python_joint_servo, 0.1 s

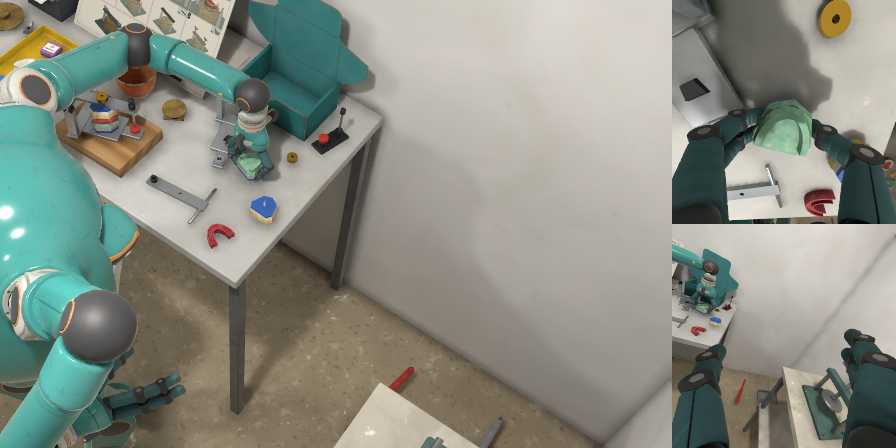R joints 168 65 74 144 -132 -115 -132, 155 -370 347, 90 42 -9, 40 -76 52, 126, tips 0 -75 146, 12 74 147, -12 74 147. L joints 64 53 -49 98 -106 96 -7, 478 216 31, -1 -1 -100, 51 -86 0, 46, tips 0 32 145, 12 -29 146, -12 -33 146. Torso joints 474. Base. Camera 143 -971 1629, 25 51 -83, 95 -31 10
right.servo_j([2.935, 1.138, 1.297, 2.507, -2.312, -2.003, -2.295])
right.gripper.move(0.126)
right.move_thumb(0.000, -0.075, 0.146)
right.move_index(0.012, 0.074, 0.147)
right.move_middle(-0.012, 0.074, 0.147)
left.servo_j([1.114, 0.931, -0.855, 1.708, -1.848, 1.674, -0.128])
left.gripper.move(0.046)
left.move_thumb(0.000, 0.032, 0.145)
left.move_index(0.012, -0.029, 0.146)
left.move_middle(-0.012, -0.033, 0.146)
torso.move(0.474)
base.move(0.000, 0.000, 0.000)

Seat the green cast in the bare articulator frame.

right.servo_j([2.935, 1.139, 1.298, 2.507, -2.312, -2.002, -2.295])
left.servo_j([1.130, 0.938, -0.847, 1.714, -1.830, 1.693, -0.123])
left.gripper.move(0.032)
left.move_thumb(0.000, 0.017, 0.141)
left.move_index(0.012, -0.016, 0.143)
left.move_middle(-0.012, -0.020, 0.144)
